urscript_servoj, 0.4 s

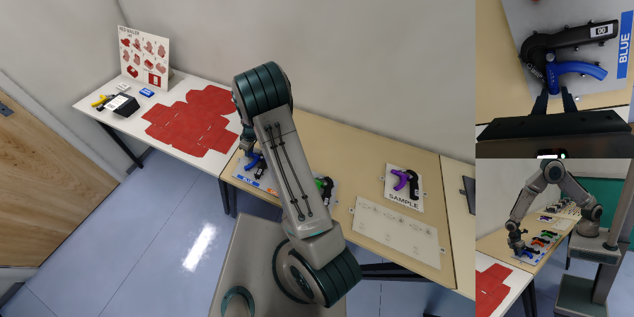R joints -47 47 -20 104 25 33 117, 492 262 849, 1 -2 -100, -96 27 -1, 27. Torso joints 565. Base. Camera -9 171 1563, 53 16 -84, 29 -96 0
servoj([-0.8145, 0.8227, -0.3449, 1.8230, 0.4400, 0.5712, 2.0437])
rq_move(194)
set_torso([0.565])
set_base([0.000, 0.000, 0.0000])

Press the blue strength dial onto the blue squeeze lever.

servoj([-0.8111, 0.8203, -0.3453, 1.8248, 0.4392, 0.5717, 2.0403])
set_base([0.000, 0.000, -0.0001])
